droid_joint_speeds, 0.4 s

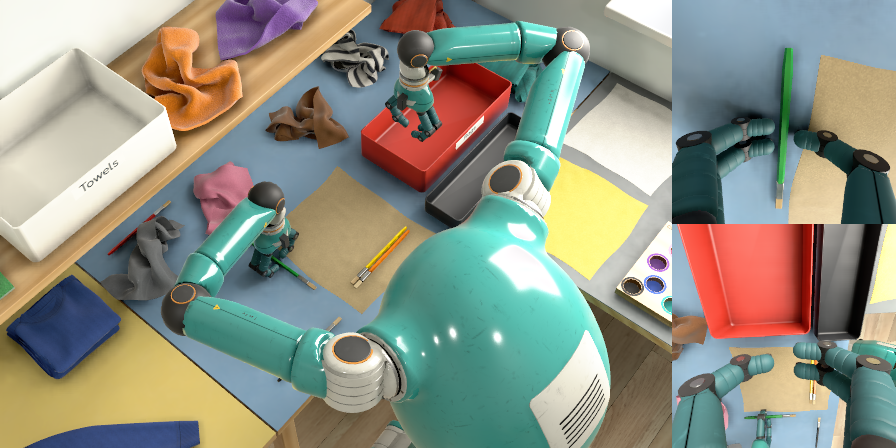R joints 94 102 -48 124 -71 95 50, 401 -326 183, -1 1 -100, -100 0 1, 18, tips 0 -18 129, 12 17 130, -12 17 131. L joints 106 43 -79 99 -96 82 -10, 487 32 -1, 0 -1 -100, 2 -100 1, 18, tips 0 18 129, 12 -17 130, -12 -17 130. Torso joints 361. Base. Camera -325 684 1614, 40 -41 -82, -76 -65 -4

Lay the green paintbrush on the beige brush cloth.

[0.00, 0.00, 0.00, 0.00, 0.00, 0.00, 0.00, 0.86, 0.000, 0.000, 0.000, 0.000, 0.000, 0.000, 0.000, 0.000, 0.000, 0.00, 0.00, 0.00, 0.00, 0.00, 0.00, 0.00, 0.95, 0.000, -0.015, -0.001, 0.000, 0.015, 0.000, 0.000, 0.015, 0.000, 0.000, 0.000, 0.000, 0.000]
